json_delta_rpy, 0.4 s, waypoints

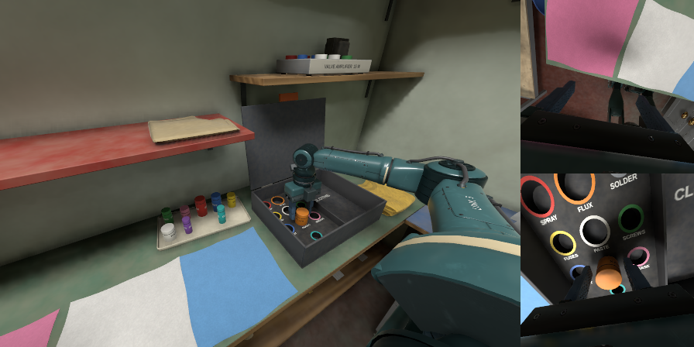R 439 -430 61, -4 0 -100, -13 -99 0, 57. L 330 269 210, 0 0 -100, 0 -100 0, 110. Base. Head -33 30. Camera 105 -49 496, 73 -47 -50, -55 -84 0

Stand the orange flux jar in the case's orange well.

{"right": {"position": {"x": -10.1, "y": 2.3, "z": 7.3}, "rotation": {"roll": -3.8, "pitch": -26.7, "yaw": 0.7}}, "head": {"pan": 0.1, "tilt": 0.1}}
